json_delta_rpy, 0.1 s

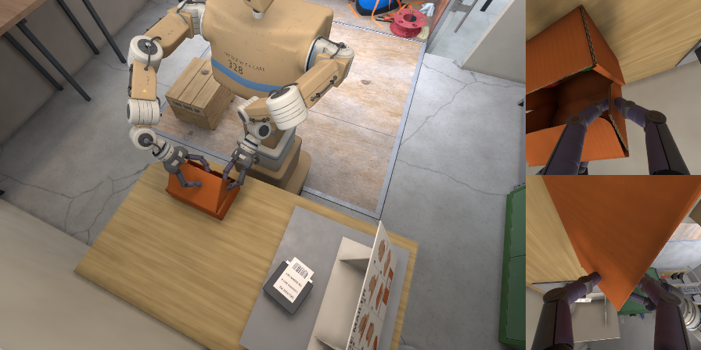R 503 13 1022, -10 56 -82, -99 -4 10, 40, tips 0 -26 144, 0 30 146. L 479 93 978, 86 -13 -50, 28 93 23, 0, tips 0 8 145, 0 -6 146. Base. Camera 741 411 1833, -37 -23 -90, -46 89 -4

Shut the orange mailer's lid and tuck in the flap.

{"right": {"grip": 0.20}, "left": {"rotation": {"roll": 0.5, "pitch": -0.1, "yaw": -0.4}, "thumb": {"thumb_x": 0.0, "thumb_y": 1.1, "thumb_z": 0.0}, "index": {"index_x": 0.0, "index_y": -3.2, "index_z": 0.1}}}
